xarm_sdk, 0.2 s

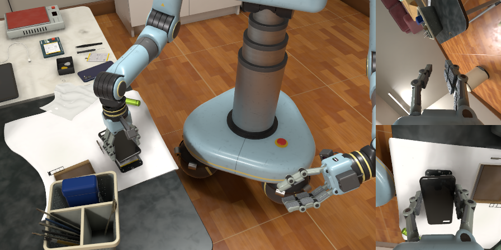R 442 -298 49, 0 5 -100, 83 -55 -2, 71. L 566 176 215, 54 -78 -33, 25 52 -82, 30. Camera 1068 156 852, -68 -27 -69, -37 93 0
right.set_servo_cartesian([441.6, -297.9, 49.0, -178.7, -2.3, 56.5])
right.set_gripper_position(579)
left.set_servo_cartesian([565.9, 176.1, 214.5, -111.9, 28.4, -156.0])
left.set_gripper_position(247)

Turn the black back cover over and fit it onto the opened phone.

right.set_servo_cartesian([442.0, -320.4, 36.6, -180.2, -0.1, 53.5])
right.set_gripper_position(554)
left.set_servo_cartesian([565.9, 176.1, 214.4, -112.0, 28.4, -156.0])
